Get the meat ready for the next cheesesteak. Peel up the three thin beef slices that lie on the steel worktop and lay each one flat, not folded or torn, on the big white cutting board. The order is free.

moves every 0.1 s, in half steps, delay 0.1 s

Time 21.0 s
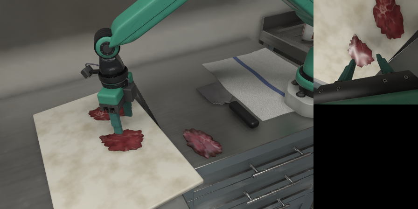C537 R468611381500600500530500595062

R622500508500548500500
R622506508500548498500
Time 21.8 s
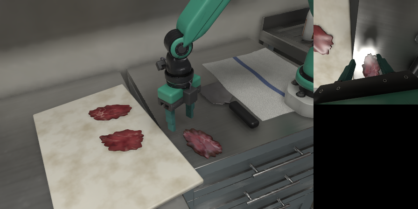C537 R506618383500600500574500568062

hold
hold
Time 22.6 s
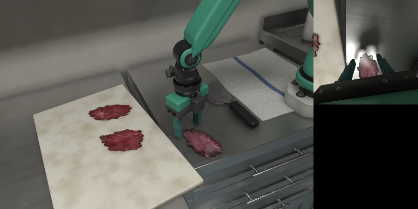C537 R509624383500600500576500565062

R500514500
R500508500
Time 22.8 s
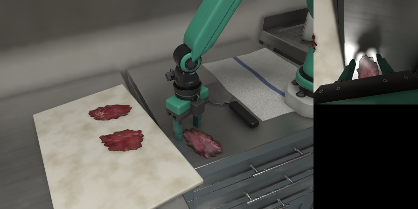C537 R509626383500600500576500565062

hold
hold
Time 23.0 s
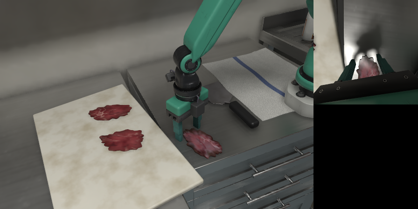C537 R509626383500600500576500565062

R500502500500500500460
R500502500500500500460
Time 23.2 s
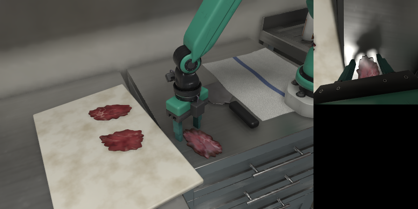C537 R509626383500600500576500565062

R498502500500500500460
R498502500500500500468
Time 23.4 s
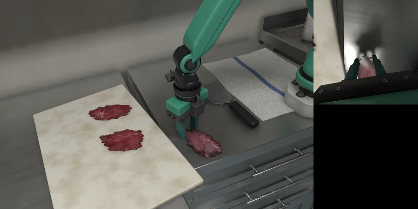C537 R509626383500600500576500565028

hold
hold
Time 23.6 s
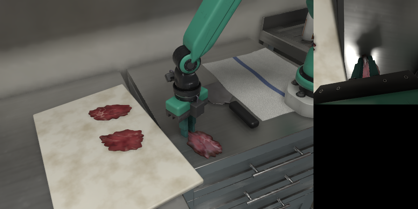C537 R509626383500600500576500565006

R500502500500500500497
hold
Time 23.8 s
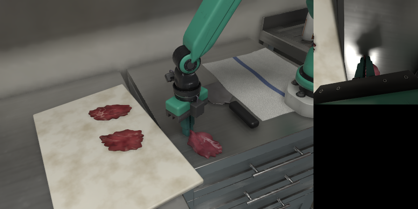C537 R509626383500600500576500565001

R500502500500500500506
hold
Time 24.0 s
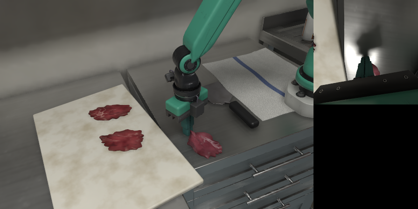C537 R509626383500600500576500565001

hold
hold
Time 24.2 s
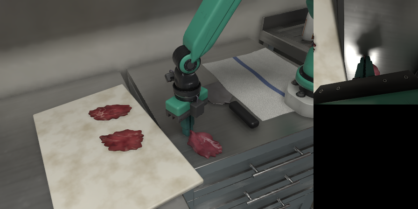C537 R509626383500600500576500565004

hold
hold
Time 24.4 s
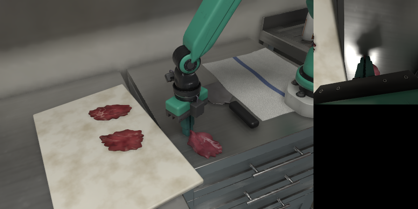C537 R509626383500600500576500565004

R505480497
R507458493
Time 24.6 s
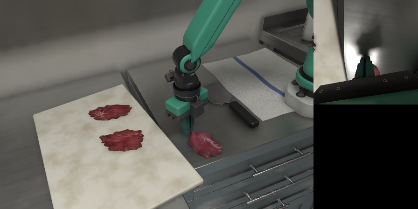C537 R509626383500600500576500565004

R513436484
R518430479
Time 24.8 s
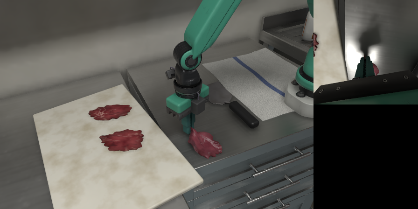C537 R509623382500600500576500565004

R523428471500492500500
R523428469500482500500
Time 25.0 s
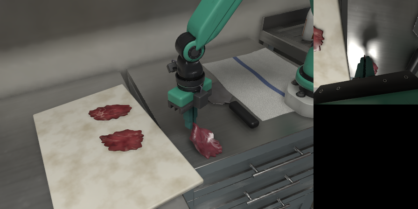C537 R511617380500600500576500565004

R519428469500470500500
R511430469500462500500
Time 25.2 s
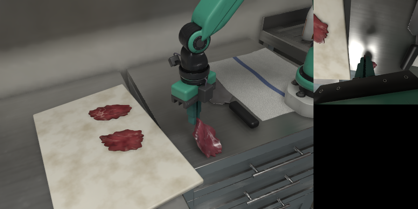C537 R513610378500600500572500570004

R499432467500456498500
R489436466500454498500
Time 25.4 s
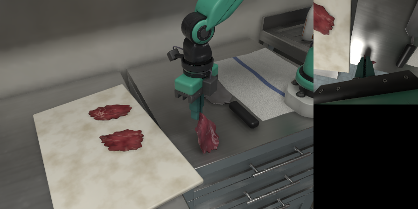C537 R514605375500600500563500577004

R481448456500454500500
R475462445500454500500
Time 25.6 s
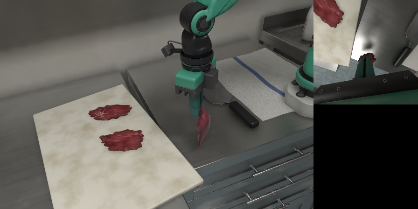C537 R513599372500600500552500585004

R470480436500454500500
R469492432500454500500
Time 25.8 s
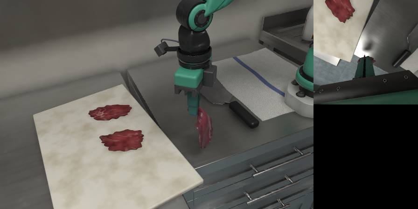C537 R511596367500600500540500592004

R469504430500454500500
R471510430500456500500
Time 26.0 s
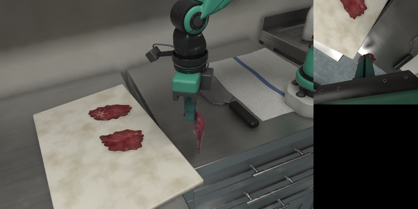C537 R508596362500600500527500596004

R473516433500462500500
R475516441500468500500
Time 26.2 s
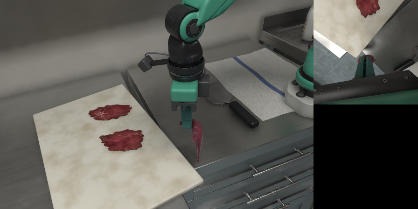C537 R506596356500600500515500599004

R482512461
R491506478
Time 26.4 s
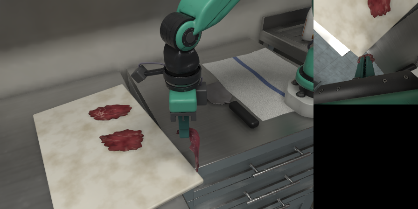C537 R504598351500600500506500600004

R497502493
hold
